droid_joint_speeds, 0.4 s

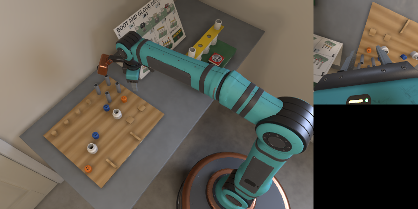R joints -14 4 98 -1 78 -33, 674 153 176, 0 -1 -100, -74 67 -1, 60. Base. Camera 156 432 989, 40 -30 -87, -60 -80 0

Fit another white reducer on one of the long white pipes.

[-0.30, 0.13, 0.03, 0.00, -0.16, 0.79, 0.46, 0.000, 0.000, 0.000]
